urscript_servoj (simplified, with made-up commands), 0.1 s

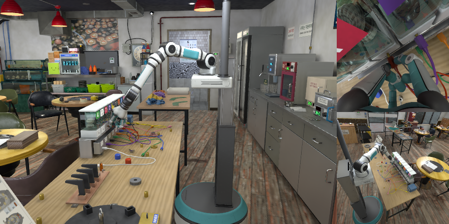R joints -40 70 72 -67 22 -82, 688 409 971, 58 2 -82, -82 -3 -58, 39, tips 0 28 100, 13 -1 144, 16 22 108, -16 22 108, -13 0 144. Torso joints 919. Base. Camera 106 2040 1418, 12 -97 -21, -99 -12 -1
servoj([-0.6944, 1.2195, 1.2510, -1.1736, 0.3925, -1.4369])
rq_move(193)
set_thumb([0.000, 0.028, 0.100])
set_index([0.013, -0.001, 0.144])
set_middle([0.016, 0.022, 0.108])
set_ring([-0.016, 0.022, 0.108])
set_little([-0.013, 0.000, 0.144])
set_torso([0.919])
set_base([0.000, 0.000, 0.0000])

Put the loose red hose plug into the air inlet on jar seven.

servoj([-0.6937, 1.2251, 1.2429, -1.1995, 0.3935, -1.4134])
set_index([-0.002, 0.000, 0.135])
set_middle([0.015, 0.022, 0.109])
set_little([0.002, 0.000, 0.135])
